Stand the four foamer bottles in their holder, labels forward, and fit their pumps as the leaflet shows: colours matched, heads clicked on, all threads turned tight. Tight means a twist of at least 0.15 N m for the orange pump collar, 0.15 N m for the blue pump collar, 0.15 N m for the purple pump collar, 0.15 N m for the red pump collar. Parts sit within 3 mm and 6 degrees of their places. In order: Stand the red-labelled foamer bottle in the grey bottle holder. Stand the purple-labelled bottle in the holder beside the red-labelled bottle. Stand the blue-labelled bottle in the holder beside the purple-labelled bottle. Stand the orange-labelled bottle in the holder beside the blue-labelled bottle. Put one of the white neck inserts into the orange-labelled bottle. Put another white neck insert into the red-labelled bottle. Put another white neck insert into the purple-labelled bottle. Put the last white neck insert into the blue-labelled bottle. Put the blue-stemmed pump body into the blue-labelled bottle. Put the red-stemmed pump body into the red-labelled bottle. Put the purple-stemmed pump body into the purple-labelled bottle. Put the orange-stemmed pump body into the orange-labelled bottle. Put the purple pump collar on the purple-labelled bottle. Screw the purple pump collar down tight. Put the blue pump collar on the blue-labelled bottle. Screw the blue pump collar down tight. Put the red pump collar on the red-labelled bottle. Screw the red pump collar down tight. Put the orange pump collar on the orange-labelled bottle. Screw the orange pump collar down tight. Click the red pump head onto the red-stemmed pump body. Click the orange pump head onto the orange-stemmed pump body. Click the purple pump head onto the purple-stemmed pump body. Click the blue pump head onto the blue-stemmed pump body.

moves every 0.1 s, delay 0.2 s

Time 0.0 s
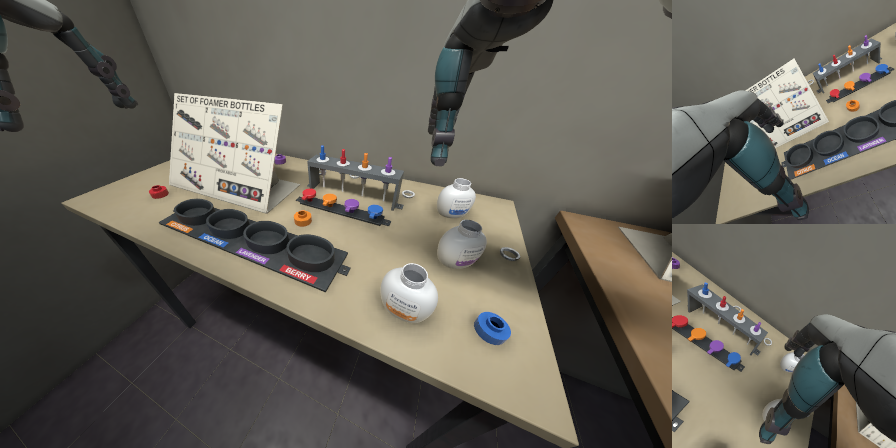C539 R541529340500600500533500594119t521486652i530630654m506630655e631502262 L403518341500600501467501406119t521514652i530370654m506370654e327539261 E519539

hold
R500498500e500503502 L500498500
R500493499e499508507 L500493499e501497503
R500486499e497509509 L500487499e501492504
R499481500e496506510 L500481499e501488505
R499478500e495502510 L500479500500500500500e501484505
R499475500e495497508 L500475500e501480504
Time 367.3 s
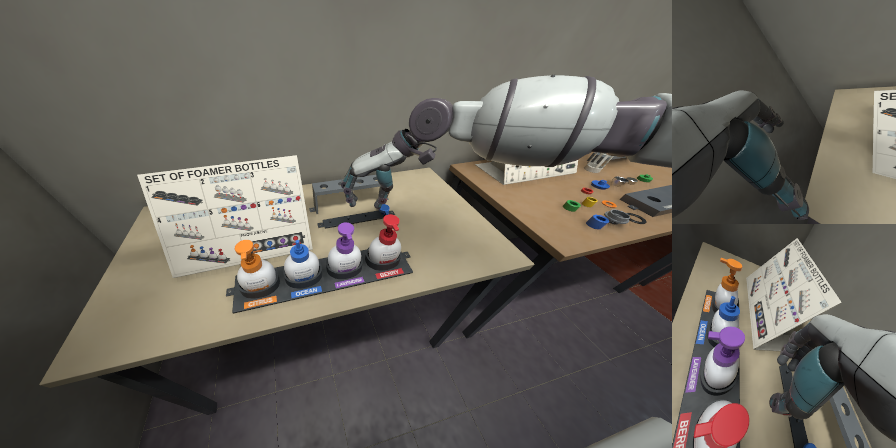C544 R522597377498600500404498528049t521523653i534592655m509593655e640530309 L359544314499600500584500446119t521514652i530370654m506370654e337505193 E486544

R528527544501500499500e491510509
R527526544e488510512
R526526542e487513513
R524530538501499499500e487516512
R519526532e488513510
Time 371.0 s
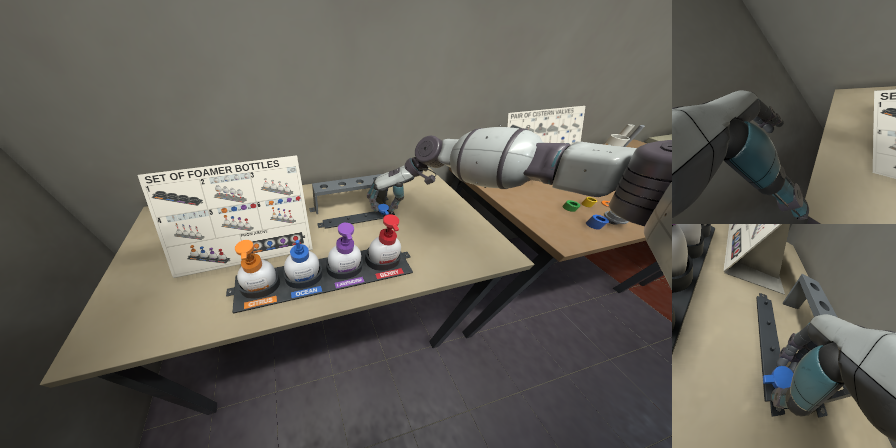C544 R545634414500600501404499527033t521531653i533584654m509584654e628548320 L359544314499600500584500446119t521514652i530370654m506370654e337505193 E486544

R496480497500500501500e503490499
R492474492e506488496
R485468485
R479469477
R471471470
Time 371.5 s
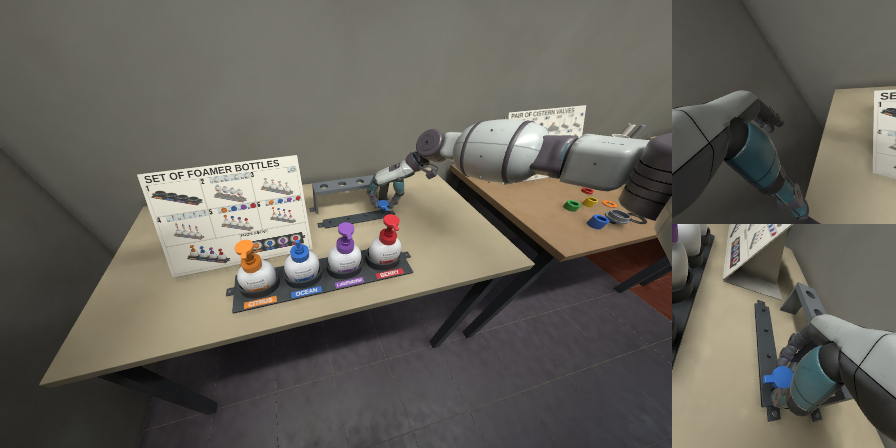C544 R543626413499600501404498527032t521531653i533584654m509584654e630544319 L359544314499600500584500446119t521514652i530370654m506370654e337505193 E486544

R467473467e506482494
R465475464e504483496
R464474464500499501500e503485497
R465477463e500487499
R464473465e498483500
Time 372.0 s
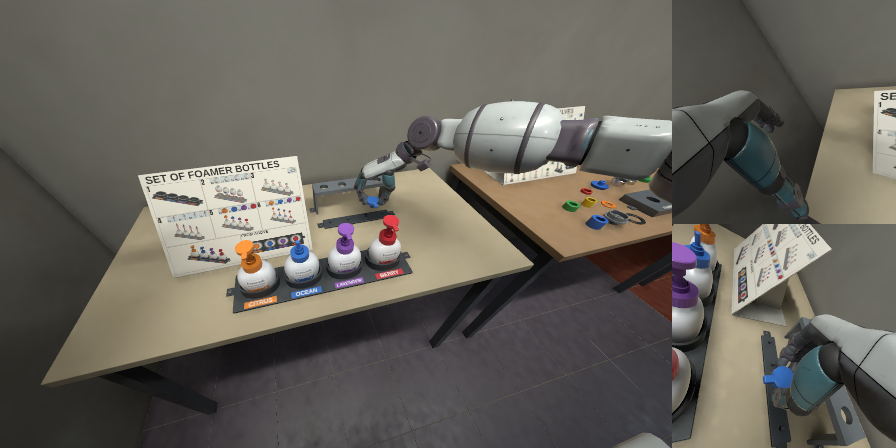C544 R529612399499600502404498527032t521531653i533584654m509584654e633536316 L359544314499600500584500446119t521514652i530370654m506370654e337505193 E486544

R464472465500500501500e497483501
R465477463499500501500e495487503
R465475464e493486504
R464474464e490483505
R464478463500499501500e487482507
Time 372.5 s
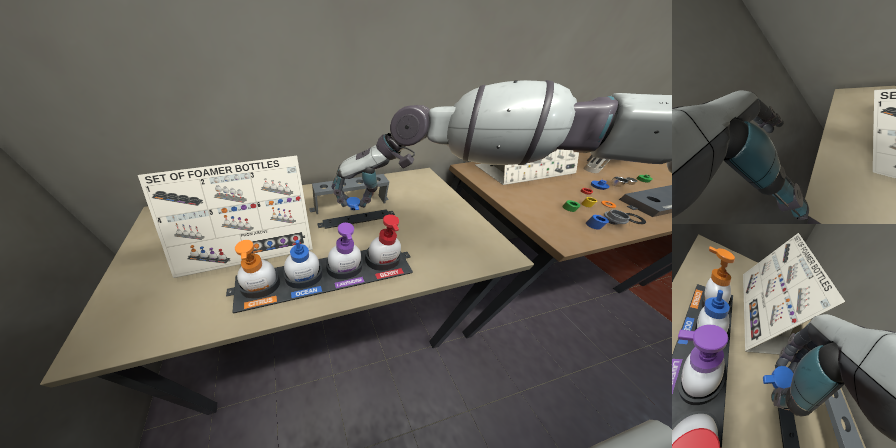C544 R511600380498600502403498526032t521531653i533584654m509584654e632528316 L359544314500600500584500446119t521514652i530370654m506370654e337505193 E486544

R463482462
R462487462500500501500
R462493461500500501500
R463497462e478488513
R465499465t505533489m499487495e477486513
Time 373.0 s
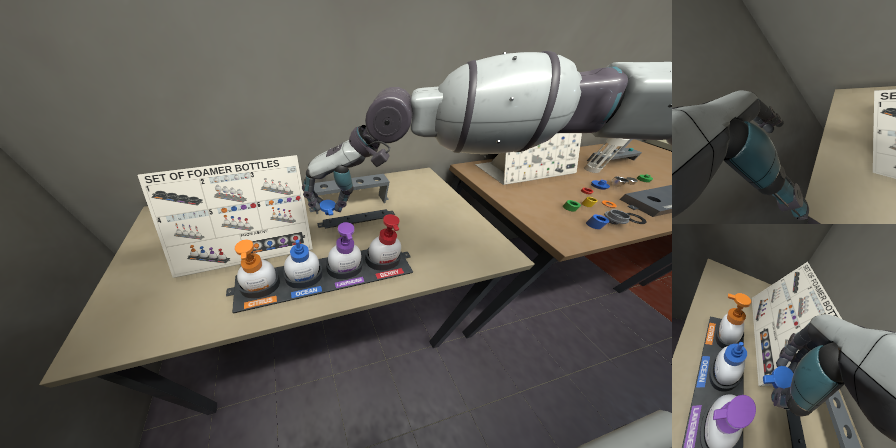C544 R492589361497600502403497525032t521531653i533584654m509584654e625520320 L359544314499600500584500446119t521514652i530370654m506370654e337505193 E486544

R472502472
R480506479
R490507489
R496507496
R500505500500500501500
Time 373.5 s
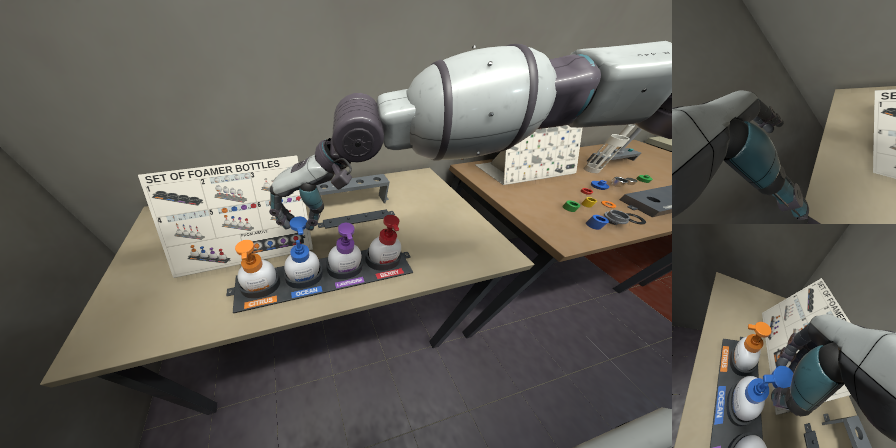C544 R476590345497600502403497525032t522532653i533584654m508584654e615515326 L359544314499600500584500446119t521514652i530370654m506370654e337505194 E486544

hold
R500500500
hold
hold
hold
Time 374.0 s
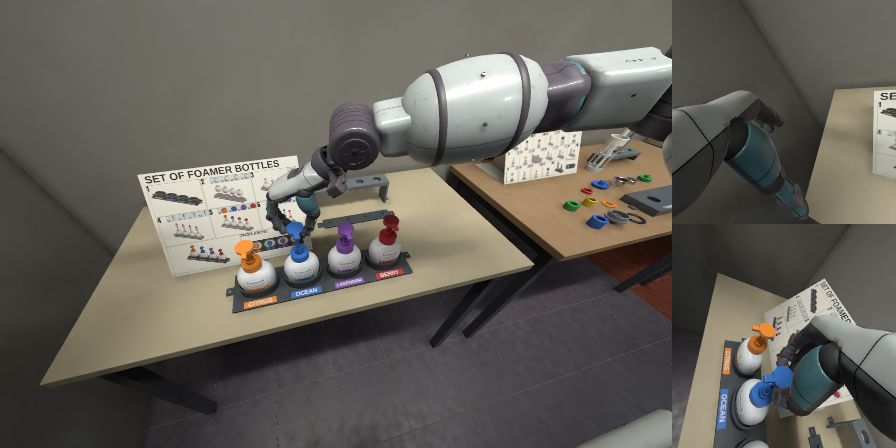C544 R475592344496600502403496525032t522532653i533585654m508584654e614516327 L359544314499600500584500446119t521514652i530370654m506370654e337505193 E486544

R501504500500499500500
R501508500500498500500
R501512500500498501500
R500512500500498501500e500505501
R500511500e499502501
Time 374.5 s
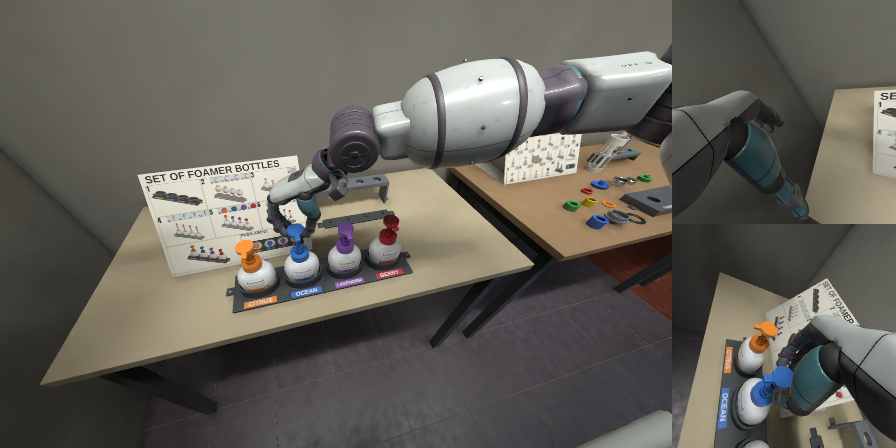C544 R475594344496600502403496524032t522532653i533585654m508584654e614517327 L359544314499600500584500446119t521514652i530370654m506370654e337505193 E486544

R500508500
R500506500
R500504500
R500504500
hold
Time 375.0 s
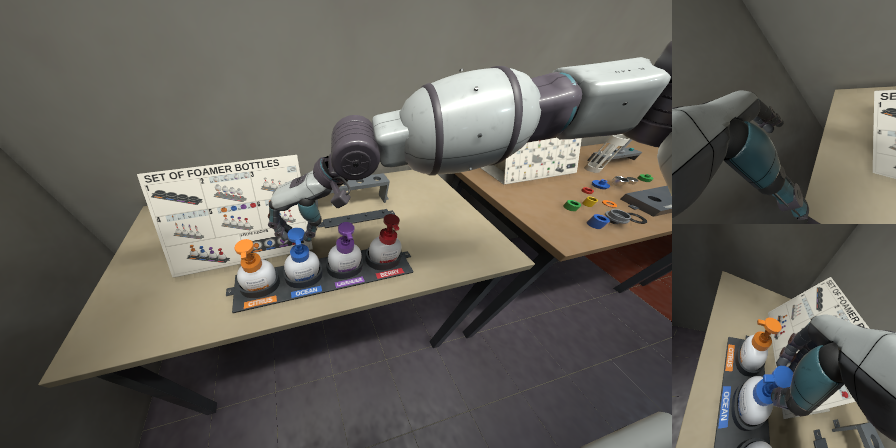C544 R475597344495600502403495522032t522532653i533585654m508584653e614518327 L359543314499600500584500446119t521514652i530370654m506370654e337505193 E486544

hold
hold
hold
R500505500
R500507501
R500510501
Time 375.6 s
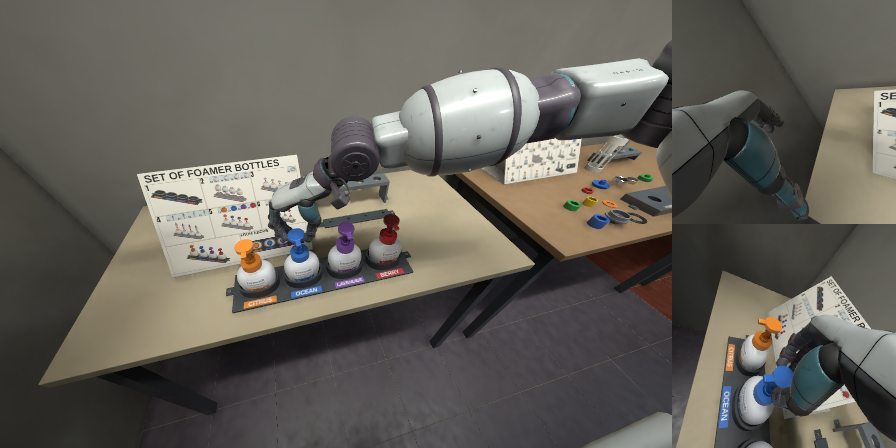C544 R475597344495600502403495522032t522532653i533585654m508584653e614519328 L359543314499600500584500446119t521514652i530370654m506370654e337505193 E486544

R500512500
R501514500t503532490
R501514500
R500511501
R500509500499500499500
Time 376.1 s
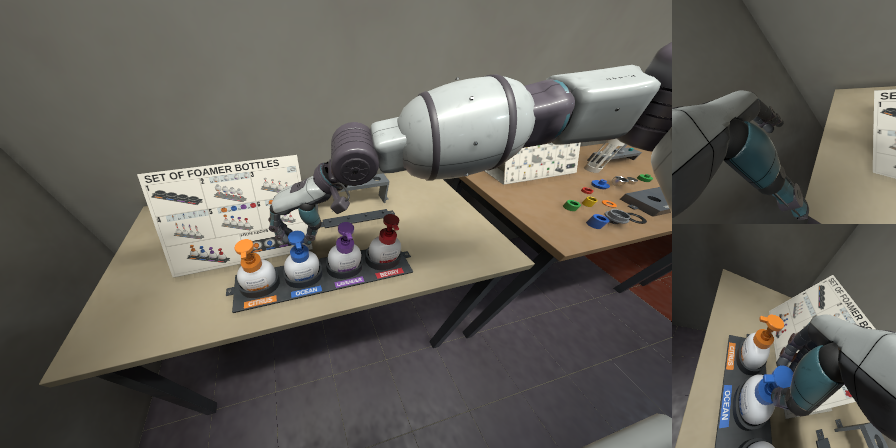C544 R475600344495600502403494522032t521532653i533584654m508584653e613520328 L359543314499600500584500446119t521514652i530370654m506370654e337505194 E486544

R501506501
R501502501
R501500501
R501498500500501500500
R501499500500503500500
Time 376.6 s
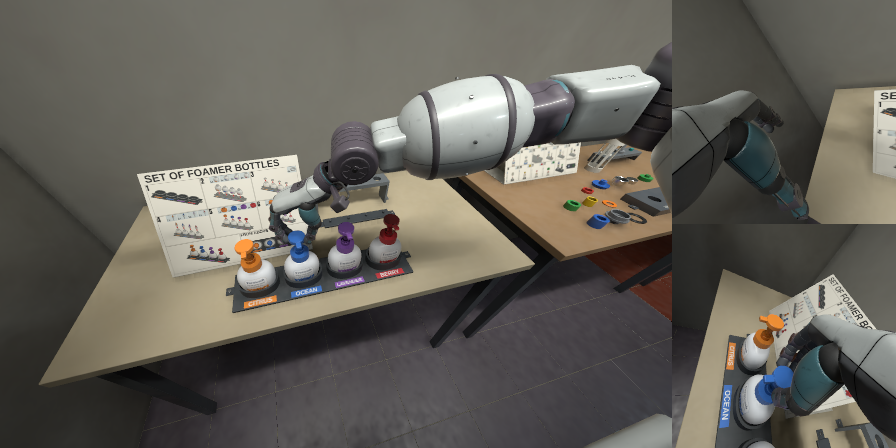C544 R475599344495600501403495522032t521532653i533584654m508584653e614520328 L359543314499600500584500446119t521514652i530370654m506370654e337505193 E486544

R500499499500503500500
hold
R500500500
hold
hold
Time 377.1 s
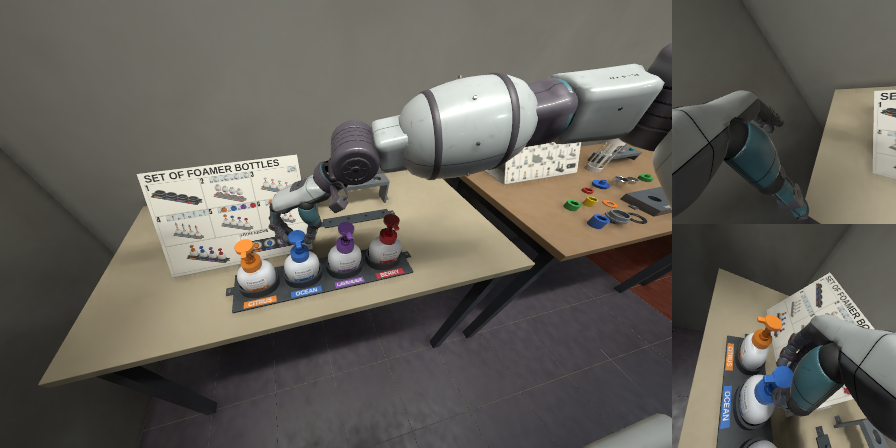C544 R475599344495600502403495525032t521532653i533584654m508584653e614520328 L359543314499600500584500446119t521514652i530370654m506370654e337505193 E486544

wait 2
R501500500
R501501500
R500502500t503525493i499488497m500490497
R500502499t501508498i500496499m500496499
Rt500499500i500501500m500501500
hold
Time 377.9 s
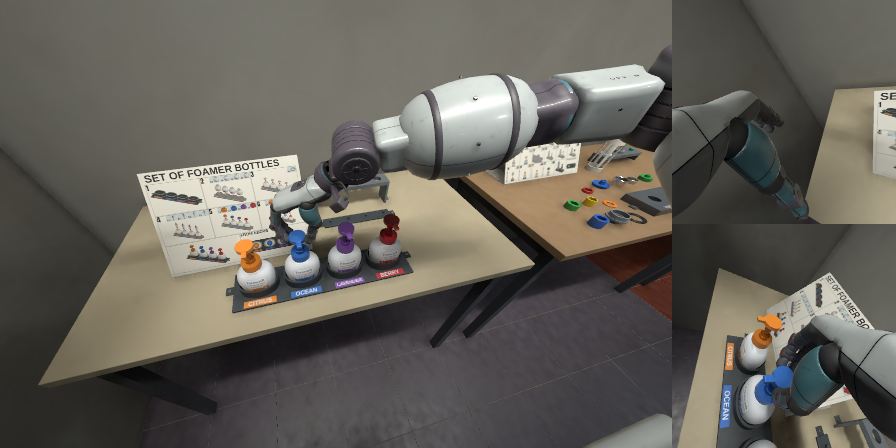C544 R475599344495600502403495525033t521532653i533585654m508584653e614520328 L359543314499600500584500446119t521514652i530370654m506370654e337505193 E486544

Rm500501500
Rt500499500i500501500
Rt500498500i500503500m500503500
Rt500493500i500507500m500507500
Rm500508500
Rt500496500i500503500m500504500
Rm501500501
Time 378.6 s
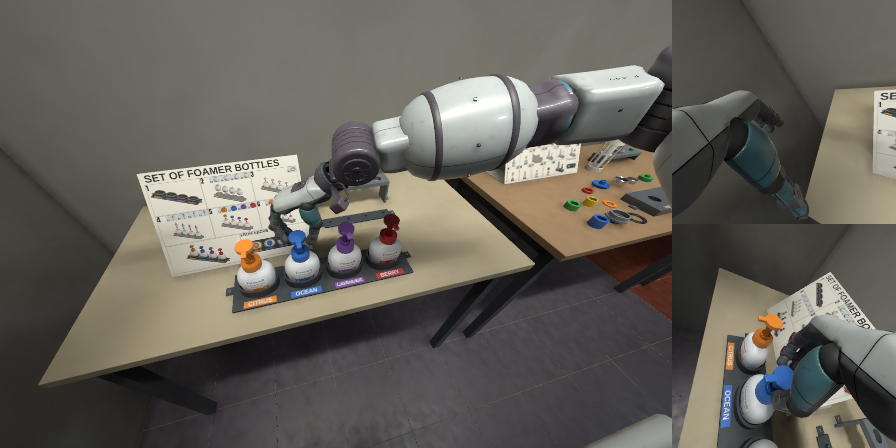C544 R476599343495600502403495525042t521527653i534589654m508589654e614520328 L359543314499600500584500446119t521514652i530370654m506370654e337505193 E486544

hold
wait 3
R500496500e500493499
R501490500500501500500e499491498
R504481502500502500500
R509476502499503500500
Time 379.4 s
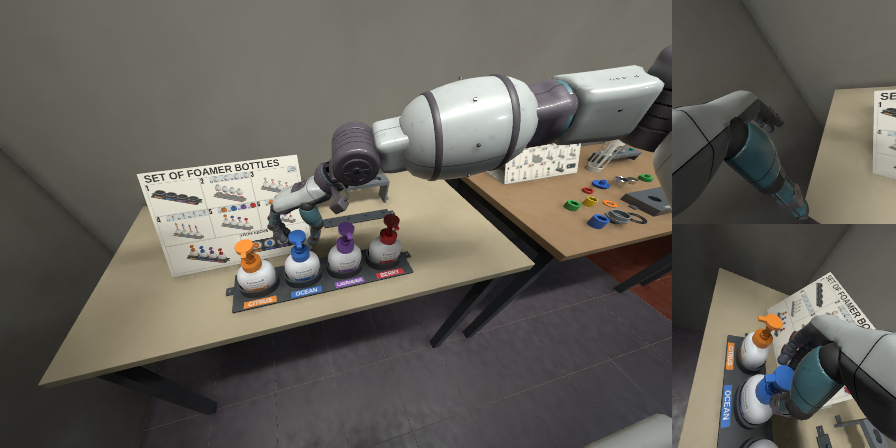C544 R476599343495600501403495525049t521523653i533593654m509592655e614520327 L359544314499600500584500446119t521514652i530370654m506370654e337505193 E486544

R519470505499506499500
R530469507499510499500
R540472511500514499500e534491473
R546474512500516499500e536491469
R548476512499517498500
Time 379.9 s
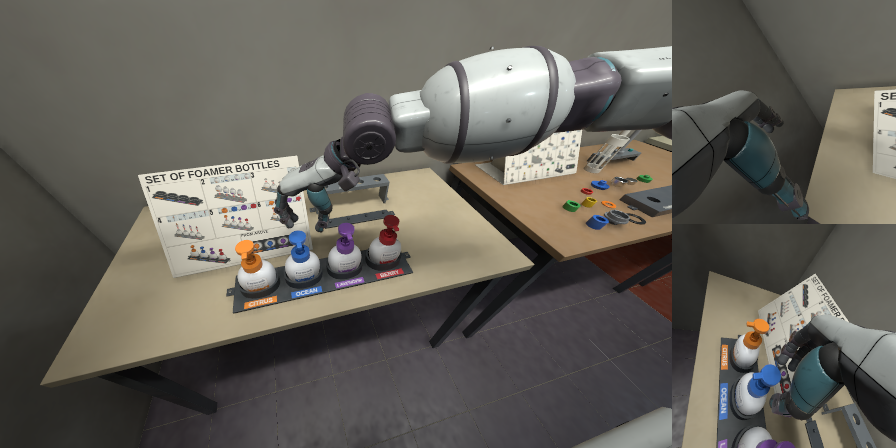C544 R483587345496600501406496533049t521523653i533593654m509592655e622516322 L359544314500600500584500446119t521514652i530370654m506370654e337505193 E486544

R547476513499516498500
R543479512499515498500
R538481510500513498500e524501475
R527487507500510498500e515499483
R517492505500506498500e508498490
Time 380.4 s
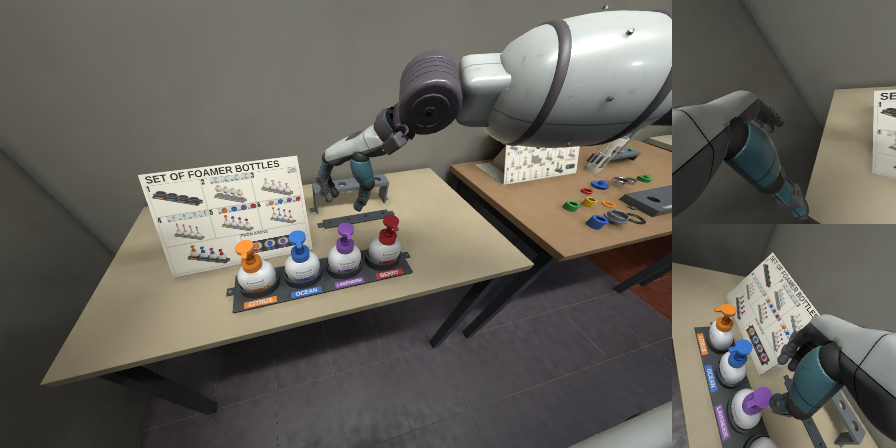C544 R506575351498600501419498558049t521523653i533593654m509592655e639515306 L359544314500600500584500446119t521514652i530370654m506370654e337506193 E486544

R507496503
hold
hold
R500501500500500500500
hold
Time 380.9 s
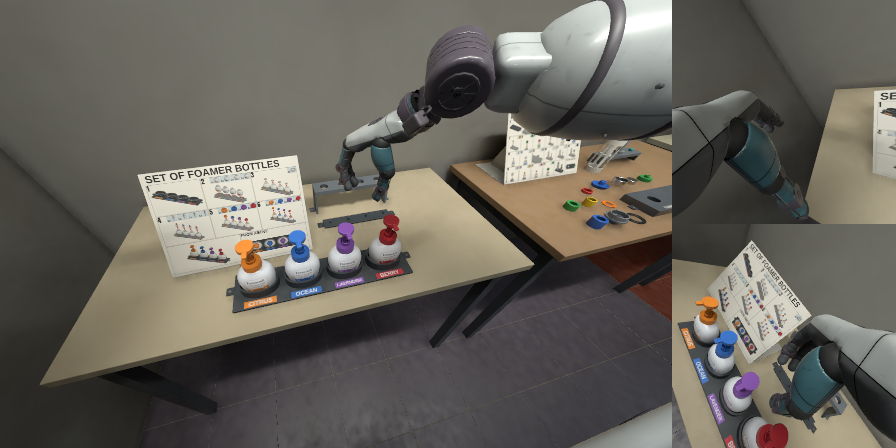C544 R514571353499600501425499566049t521523653i533593654m509592655e644514301 L359544314500600500584500446119t521514652i530370654m506370654e337505193 E486544

hold
hold
hold
hold
hold
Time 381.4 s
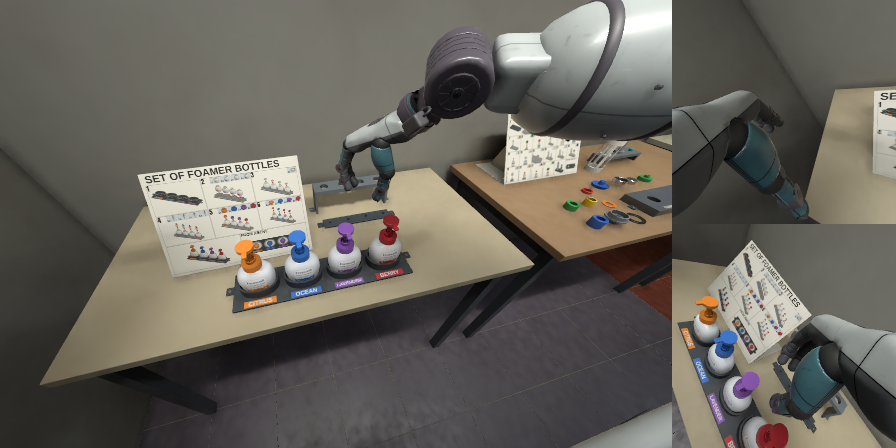C544 R514571353499600501425499566049t521523653i533593654m509592655e644515301 L359544314499600500584500446119t521514652i530370654m506370654e337505193 E486544

hold
hold
hold
hold
hold
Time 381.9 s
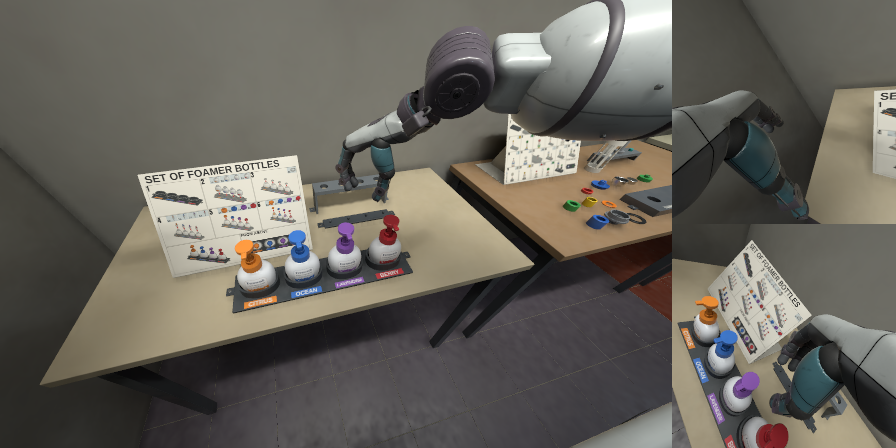C544 R514571353499600501425499566049t521523653i533593654m509592655e644515301 L359544314499600500584500446119t521514652i530370654m506370654e337505193 E486544

done
